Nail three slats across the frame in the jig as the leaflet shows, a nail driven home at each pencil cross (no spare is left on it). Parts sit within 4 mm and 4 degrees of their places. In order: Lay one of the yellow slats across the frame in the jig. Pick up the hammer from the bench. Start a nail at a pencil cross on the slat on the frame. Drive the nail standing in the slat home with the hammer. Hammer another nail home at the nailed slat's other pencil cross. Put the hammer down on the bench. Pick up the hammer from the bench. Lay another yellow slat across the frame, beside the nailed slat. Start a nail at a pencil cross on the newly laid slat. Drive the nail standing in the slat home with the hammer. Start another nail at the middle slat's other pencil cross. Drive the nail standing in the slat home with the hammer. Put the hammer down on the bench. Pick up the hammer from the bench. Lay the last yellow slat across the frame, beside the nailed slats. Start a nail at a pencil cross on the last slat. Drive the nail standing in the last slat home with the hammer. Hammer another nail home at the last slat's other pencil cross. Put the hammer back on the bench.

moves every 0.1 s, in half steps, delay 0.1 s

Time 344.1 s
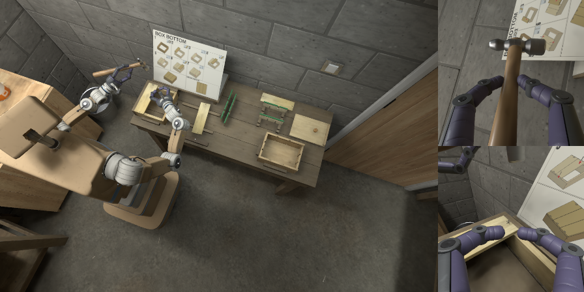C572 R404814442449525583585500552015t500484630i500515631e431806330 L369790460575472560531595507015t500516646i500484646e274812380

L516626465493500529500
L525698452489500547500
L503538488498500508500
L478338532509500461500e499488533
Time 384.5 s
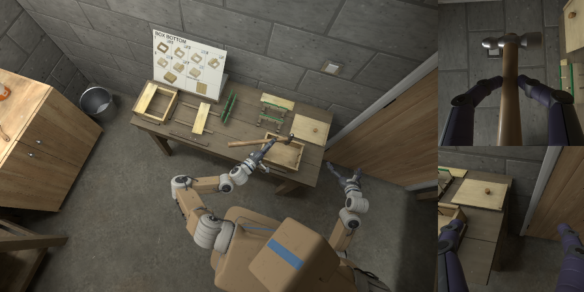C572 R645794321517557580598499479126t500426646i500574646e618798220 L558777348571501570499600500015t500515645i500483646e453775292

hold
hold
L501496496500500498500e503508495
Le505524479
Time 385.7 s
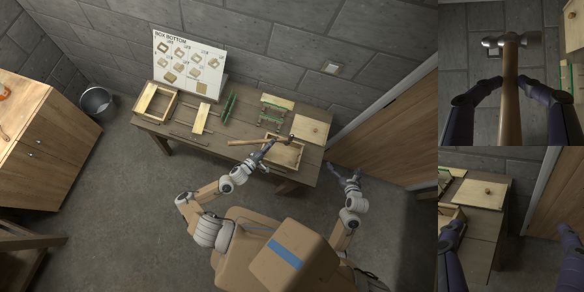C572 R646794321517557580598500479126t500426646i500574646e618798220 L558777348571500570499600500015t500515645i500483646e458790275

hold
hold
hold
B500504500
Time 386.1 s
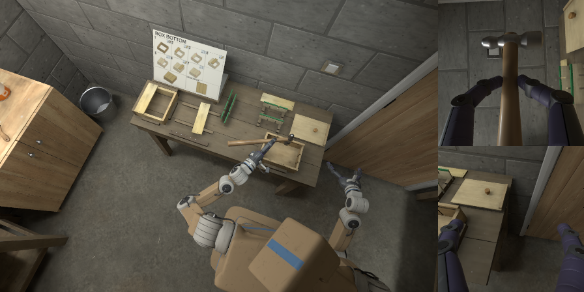C572 R646794321517557580598500479126t500426646i500574646e618798220 L558777348571500570499600500015t500515645i500483646e460792272

B500510500
B500517500
B500524500
B500530500
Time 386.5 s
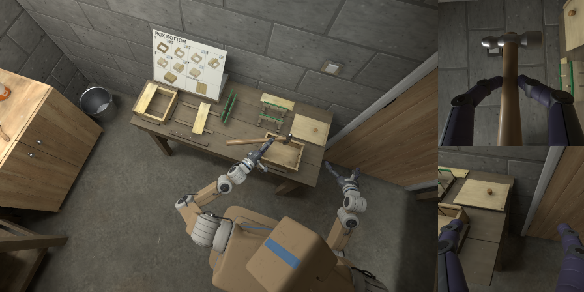C572 R642795322517557580598500479126t500426646i500574646e614798221 L555777349571500570499600500015t500515645i500483646e456792273

B500536500
B500542500
B500548500
B500552500
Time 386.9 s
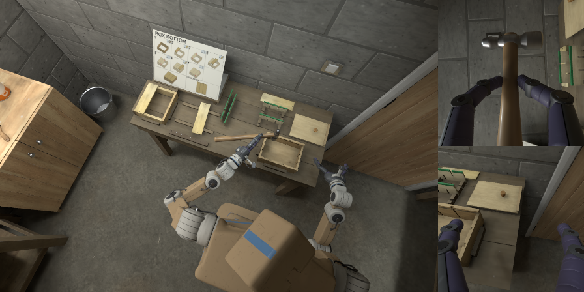C572 R628794327517557580598500479126t500426646i500574646e600798227 L540777355571500570499600500015t500515645i500483646e442792279

B500557500
B500561500
L498496498 B500565500
B500567500
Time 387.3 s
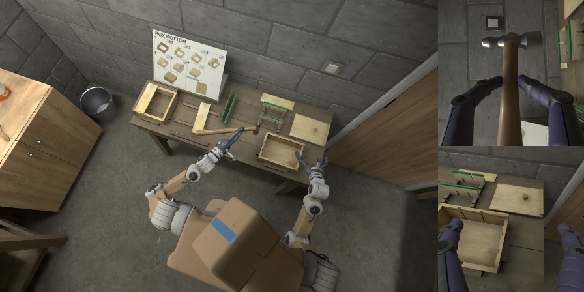C572 R605794336517557580598500479126t500426646i500574646e577798235 L517777363571500570499600500015t500515645i500483646e419792287

B500569500
B500570500
B500571500
B500570500
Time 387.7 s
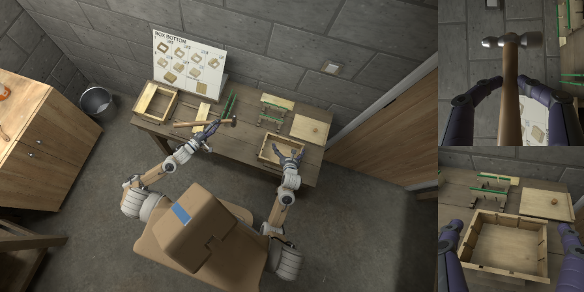C572 R577794346517557580598500479126t500426646i500574646e549798245 L489777374571500570499600500015t500515645i500483646e391792298

B500570499
B500568499
B500566500
B500565500
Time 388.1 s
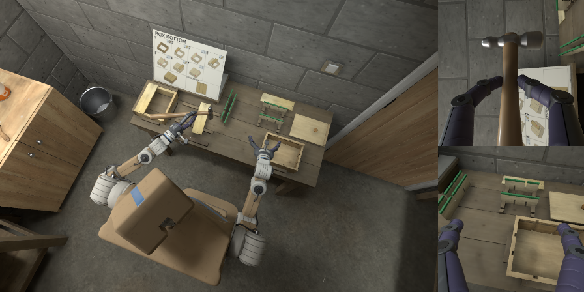C572 R548794357517557580598499479126t500426646i500574646e520798256 L460777384571500570500600500015t500515645i500483646e363792308

B500561500
B500556500
B500552500
B500547500
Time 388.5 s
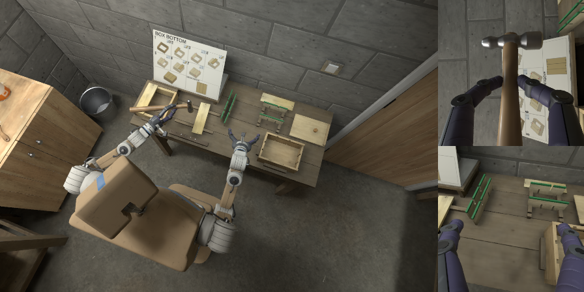C572 R523794366517557580598499479126t500426646i500574646e495798265 L435777394571500570500600500015t500515645i500483646e337792318

B500542500
B500536500
B500530500
B500523500
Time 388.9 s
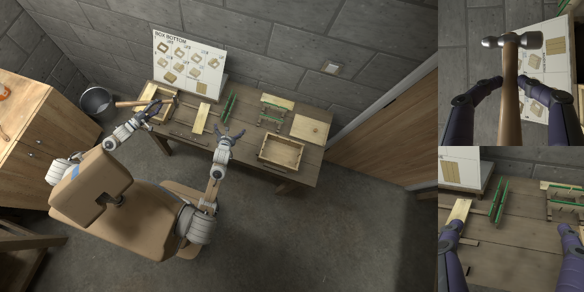C572 R505794373517557580598499479126t500426646i500574646e477798272 L418777400571500570500600500015t500515645i500483646e320792324

B500517500
B500510500
hold
hold
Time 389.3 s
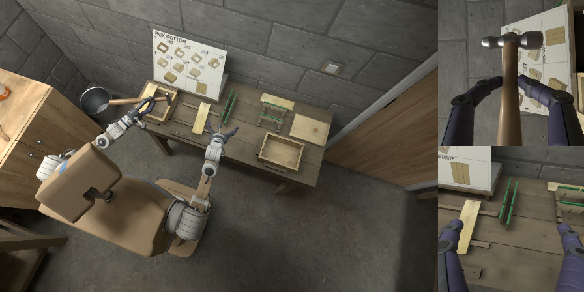C572 R498794375517557580598499479126t500426646i500574646e470798274 L411777403571500570500600500015t500515645i500483646e313792327

R468510521496500501500t500502500i500497500
R432524546491502502500t500513500i500488500
R422536552489504504500i500488500
R420536552489504504500t500511500i500489500
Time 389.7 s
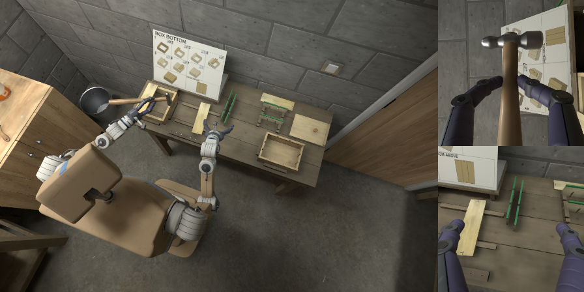C572 R491797380517560578598500479124t500429646i500570647e484796276 L411777402571500570499600500015t500515645i500483646e313792327

R419532551489502504500t500507500i500489500
R419530551489502504500t500505500i500489500
R416530553489502504500t500505500i500489500
R425528549489500504500t500505500i500496500
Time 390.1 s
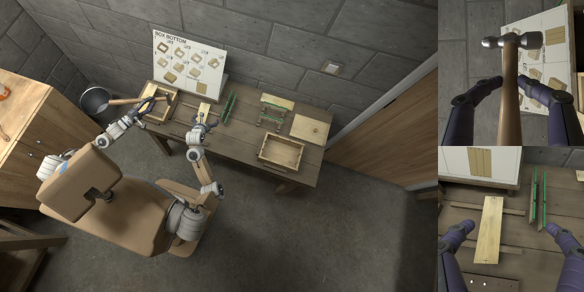C572 R474806392518567572597500476096t500442646i500555647e485789290 L411777403571500570499600500015t500515645i500483646e313792327

R455514527493500503500t500507500i500496500
Rt500508500i500496500
R501498496t500499500i500494500
Rt500509500i500479498
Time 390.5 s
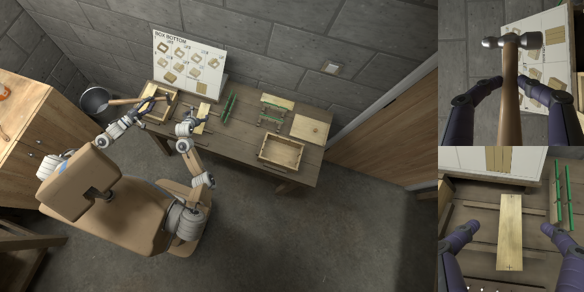C572 R464810399518571568597500475083t500450646i500549647e477785298 L411777403571500570500600500015t500515645i500483646e313792327

Rt500502500i500499500
R500502498i500502500
R504534509t500500499e492502500
R509570525t500501500e481500502
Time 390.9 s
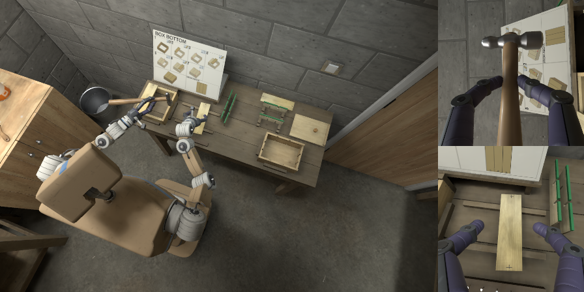C572 R464810399518571568597500475071t500454646i500541647e477785298 L411777403571500570500600500015t500515645i500483646e313792327

R512586529
R511586523
R506568512
R503548503
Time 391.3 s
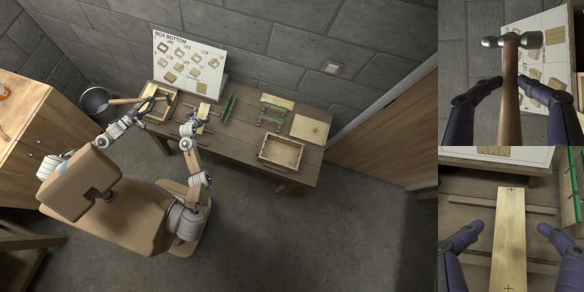C572 R466828405518571568597500475073t500455646i500544647e472785299 L411777403571500570499600500015t500515645i500483646e313792327

R502540498e498492510
R501538496e504490511
R503524497e502492509
hold
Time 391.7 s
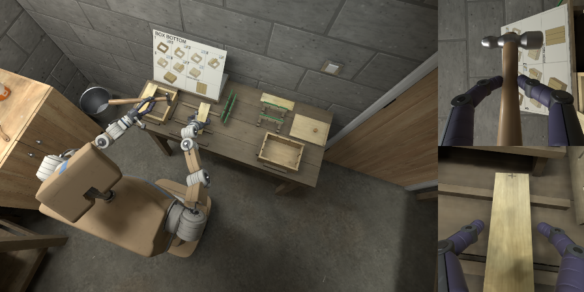C572 R466839406518571568597500475073t500455646i500544647e471783301 L411777403571500570499600500015t500515645i500483646e313792327

hold
hold
R501496496t500504500i500495500
Rt500505500
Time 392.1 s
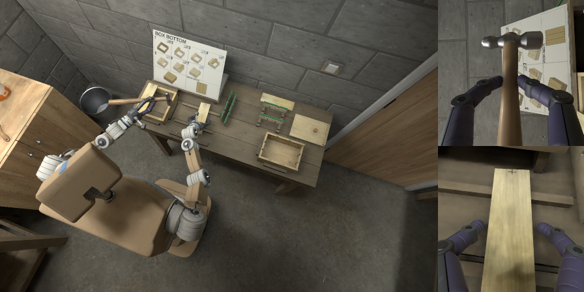C572 R466839406518571568597500475073t500455646i500544647e471783301 L411777403571500570500600500015t500515645i500483646e313792327

Ri500495500
Rt500505500i500495500
Rt500505500i500495500
Rt500505500i500495500
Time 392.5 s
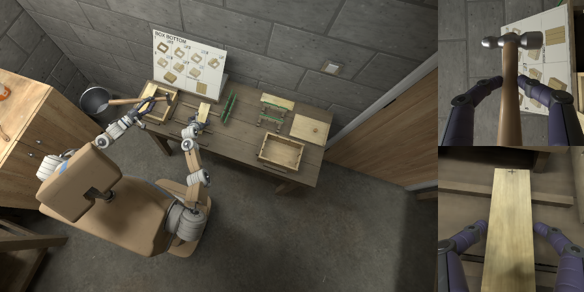C572 R466839406518571568597500475063t500460646i500539647e471783301 L411777403571500570500600500015t500515645i500483646e313792327

Rt500501500i500495500
Rt500509498i500486497
Rt500521495i500470492
Rt500532490i500457483
hold
Rt500532490i500456483
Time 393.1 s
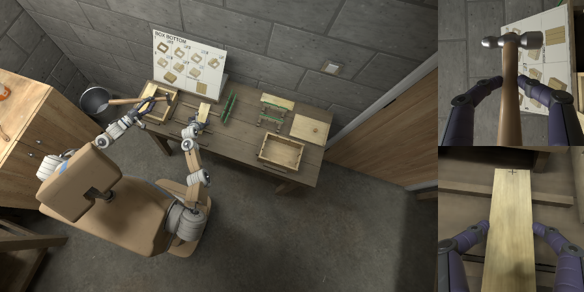C572 R466839406518571568597500475055t500464646i500535646e471783301 L411777403571500570500600500015t500515645i500483646e313792327

Rt500531490
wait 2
R501490496
R501482496
R503472497
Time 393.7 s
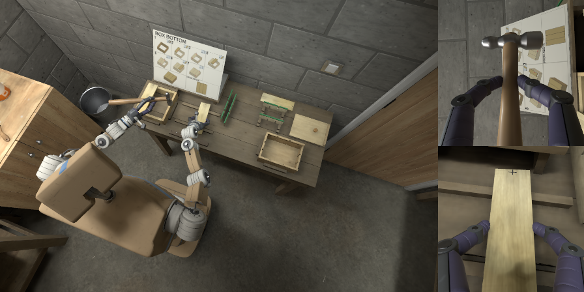C572 R466838406518571568597500475054t500465646i500535646e471783301 L411777403571500570500600500015t500515645i500483646e313792327

R502464498
R500448498
R501430496
R506424493
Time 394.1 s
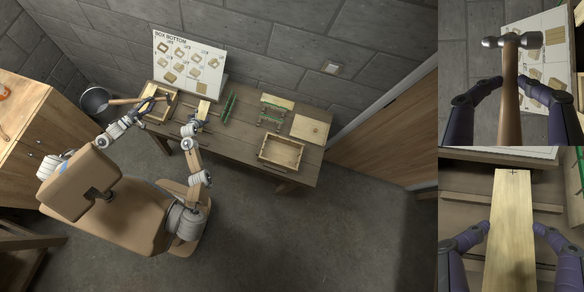C572 R466830406518571568597500475054t500465646i500535646e473784300 L411777403571500570500600500015t500515645i500483646e313792327

R511426488
R526432475504500499500e536506488
R540436460509500498500
R553446448509498498500
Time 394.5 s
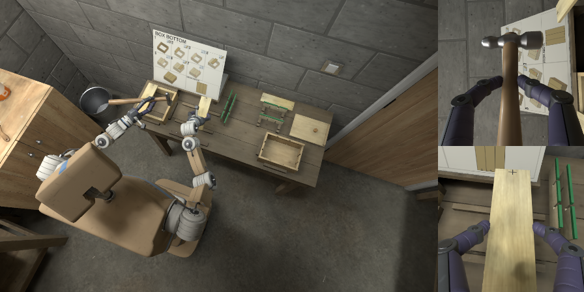C572 R470814403518569570597500475054t500465646i500535646e478785298 L411777403571500570500600500015t500515645i500483646e313792327

R559456442509498498500
R561460440509498498500
R560462442509498498500
R560460442509498498500
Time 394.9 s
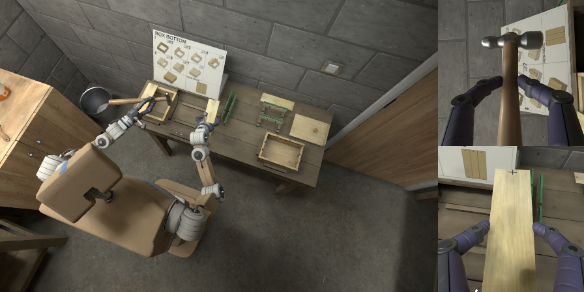C572 R482805391517564575597501477054t500465646i500535646e487791287 L411777403571500570500600500015t500515645i500483646e312792327

R560460442509498498500
R559460442509498498500
R558462445509500498500
R537478465e455508490
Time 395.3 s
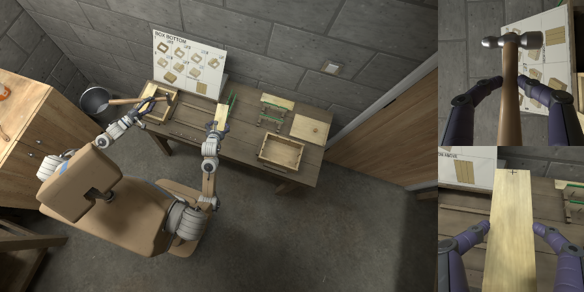C572 R495796378517559579598501479054t500465646i500535646e481797275 L411777403571500570499600500015t500515645i500483646e312792327

R514492485502500498500e493502496
Re508500500
Re506500501
Re503500503
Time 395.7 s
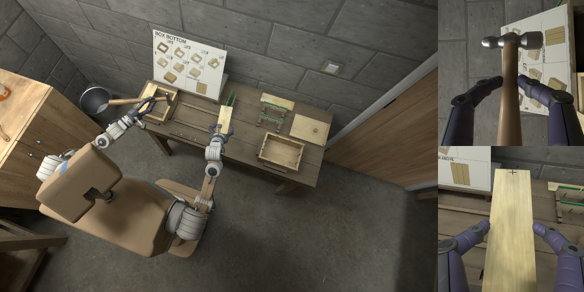C572 R499794376517557580598500479054t500465646i500535646e475798274 L411777403571500570499600500015t500515645i500483646e313792327

Re502500502
Re502500502
Re502498502
Re502500502 B500501500
Re502500502 B501507500
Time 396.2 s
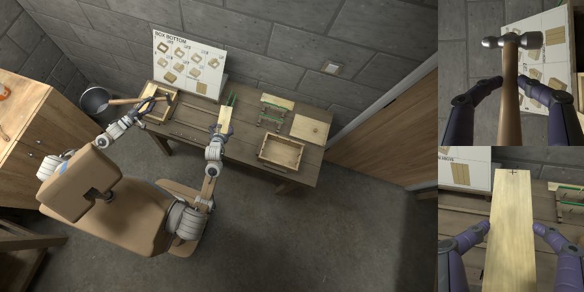C572 R498794376517557580598500479054t500465646i500535646e475798274 L411777403571500570499600500015t500515645i500483646e313792327

Re502500502 B504517500
Re500498502 B506528500
Re502500502 B509539501
Re500500500 B511548501
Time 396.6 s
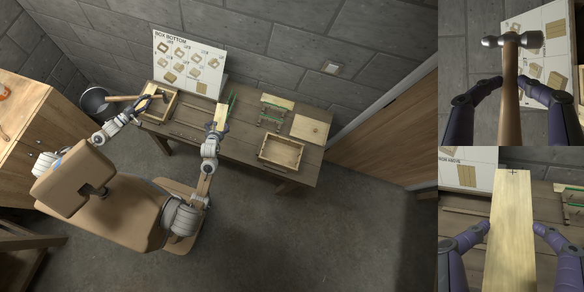C572 R491794380517557580598501479054t500465646i500535646e469798278 L404777407571500570499600500015t500515645i500483646e306792331

Re498500502 B512556501
Re500500502 B513561500
Re501498506 B513562501
Re504496509 B514563501
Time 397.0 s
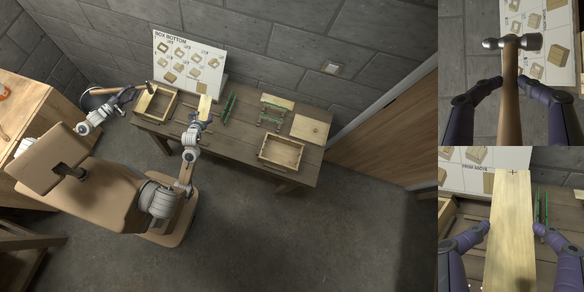C572 R469794393517557580598500479054t500465646i500535646e449798290 L381777420571500570500600501015t500515645i500483646e286792342

Re505498507 B514560501
R505502507 B513555501
B511549501
B508539500
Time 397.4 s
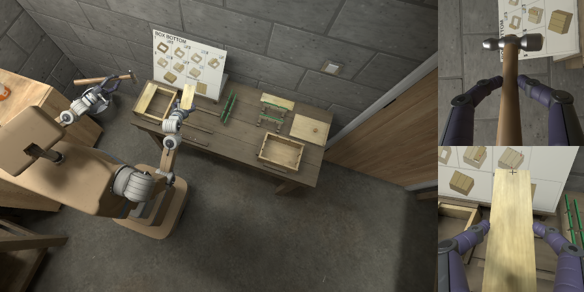C572 R447795410517558580598500479054t500465646i500535646e426798305 L359778436571500570500600500015t500515645i500483646e264792358

B506528500
B504517500
hold
hold
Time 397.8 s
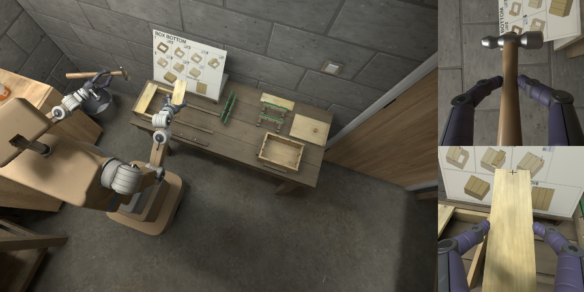C572 R437794415517557580598500479054t500465646i500535646e414798313 L350777441571500570499600500015t500515645i500483646e253792364

hold
hold
hold
hold
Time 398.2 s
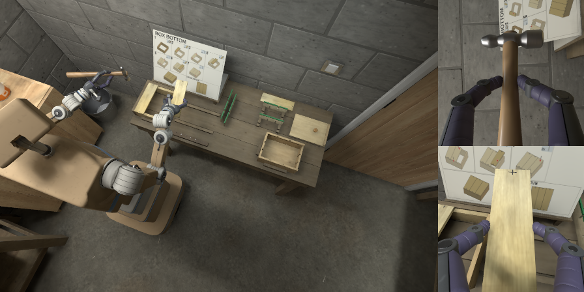C572 R438794414517557580598500479054t500465646i500535646e415798313 L350777441571500570499600500015t500515645i500483646e252792365

hold
hold
R461512508497504505500
R424530519493508513500
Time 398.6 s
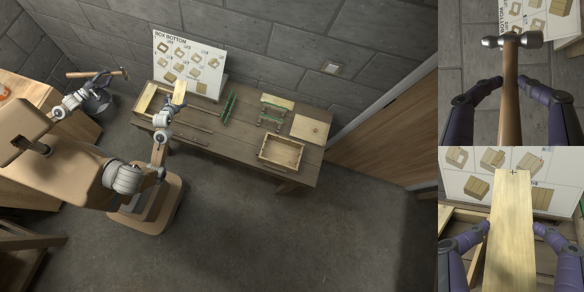C572 R437794415517557580598501479054t500465646i500535646e415798313 L350777441571500570499600500015t500515645i500483646e252792365

R414546519491510514500 L500496498
R410544518493510515500
R410542516493510515500
R412542517493508515500
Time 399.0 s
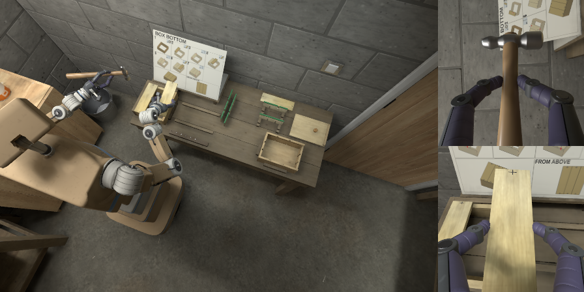C572 R418804420517564575595509471054t500465646i500535646e435792317 L350777441571500570499600500015t500515645i500483646e252792365

R418546518493506513500
R432548517493506511500
R456552514
R477550511e473508500
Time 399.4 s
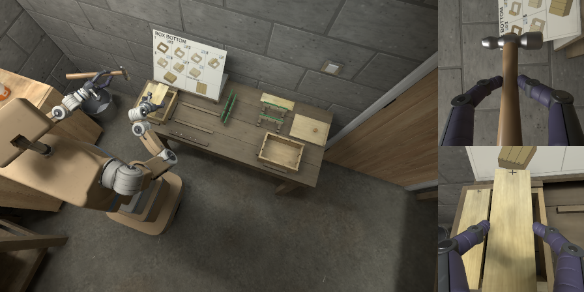C572 R403815424515569571592516465054t500465646i500535646e429790327 L350777441571500570500600500015t500515645i500483646e252792365

R493532505e487506495
R498510498e495504495
Re497502497
hold
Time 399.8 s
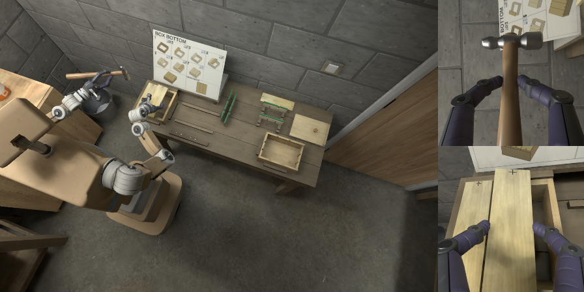C572 R401821426515569571592516465054t500465646i500535646e425791327 L350777441571500570499600500015t500515645i500483646e252792365

hold
R496506501500500502500
R492516506
R492520506
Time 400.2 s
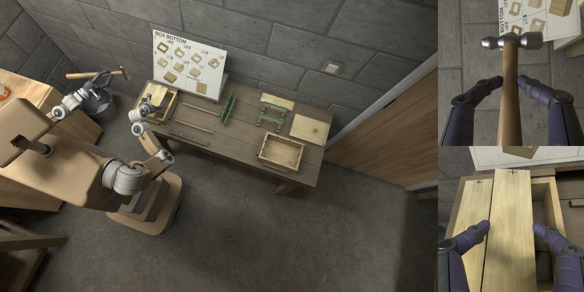C572 R400824427514569570592517465054t500465646i500535646e423791327 L350777441571500570499600500015t500515645i500483646e252792365

R493516503
hold
R501500496
hold
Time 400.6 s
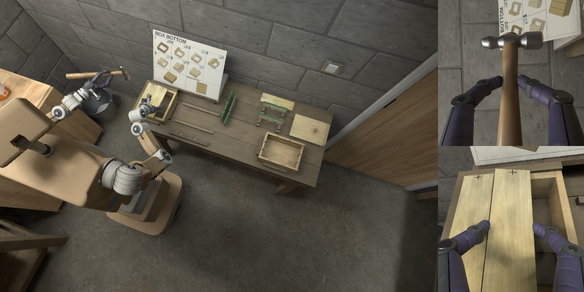C572 R399826427514569571592517465054t500465646i500535646e422791327 L350777441571500570500600500015t500515645i500483646e252792365

hold
hold
hold
R500498498
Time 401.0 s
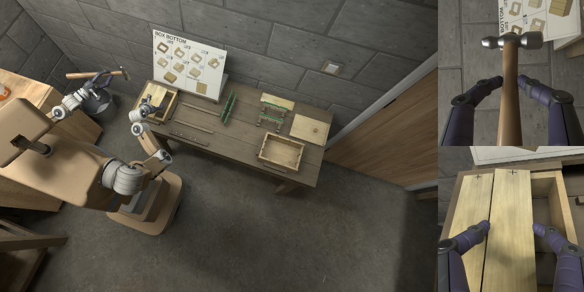C572 R399826427514569571592517465054t500465646i500535646e422791327 L350777441571500570500600500015t500515645i500483646e252792365

R500500498
hold
R501500496
hold
R501500496
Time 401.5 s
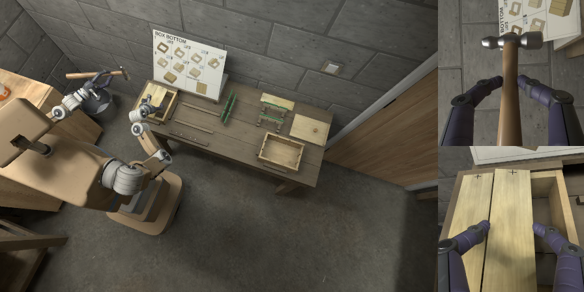C572 R399827427514569571592517465054t500465646i500535646e422791327 L350777441571500570500600500015t500515645i500483646e252792365

R500496498
hold
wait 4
R500498500
R500498502
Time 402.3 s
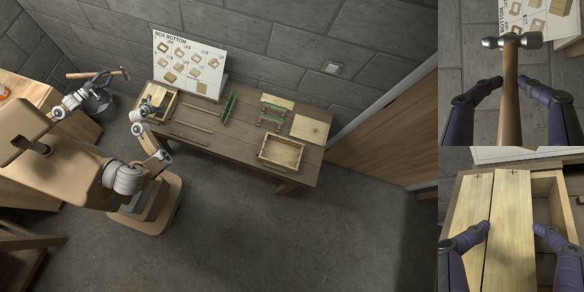C572 R399827427514569571592517465054t500465646i500535646e422791327 L350777441571500570500600500015t500515645i500483646e252792365

R500496502500498500500
R500496502
R500498502
R502498502
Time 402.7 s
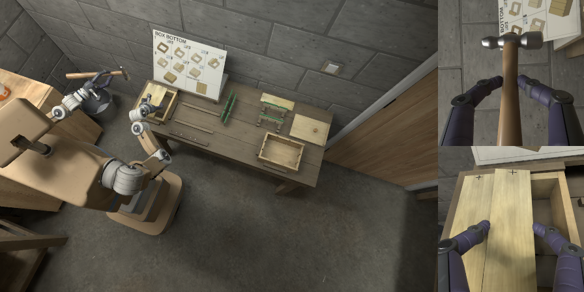C572 R399827428514569571593517466054t500465646i500535646e421791327 L350777441571500570500600500015t500515645i500483646e252792365

hold
R502496500
hold
hold
R500496498
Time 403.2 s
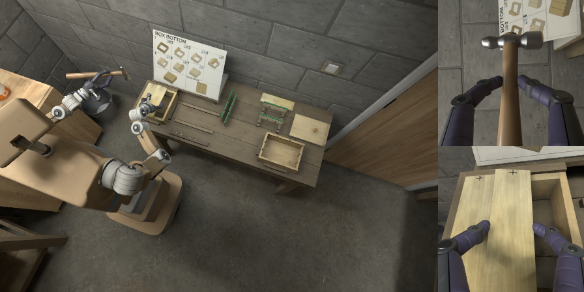C572 R398827429514570571593517466054t500465646i500535646e421791328 L350777441571500570500600500015t500515645i500483646e252792365

hold
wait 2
R501496496
hold
hold
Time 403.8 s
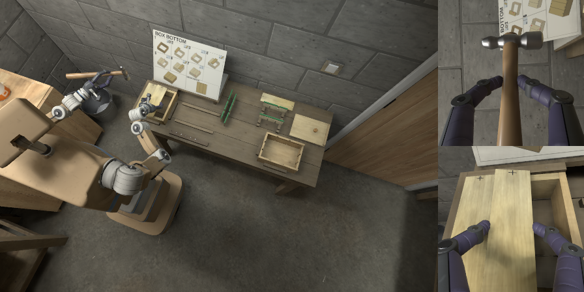C572 R398826429514569571593517466054t500465646i500535646e421791328 L350777441571500570500600500015t500515645i500483646e252792365

hold
Rt500529491i500457483
R500498498t500514497i500478495
Rt500499500i500500501
Rt500498500i500502500
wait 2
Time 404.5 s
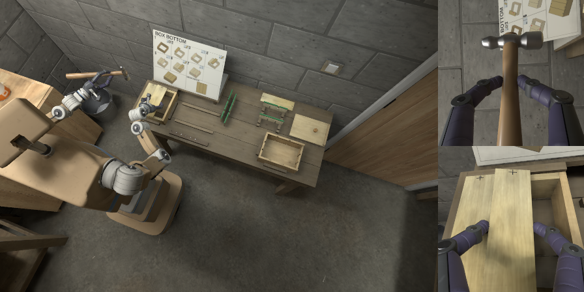C572 R398827429514569571593517466059t500462646i500538647e421791328 L350777441571500570500600500015t500515645i500483646e252792365

hold
hold
R503484497
R503468497
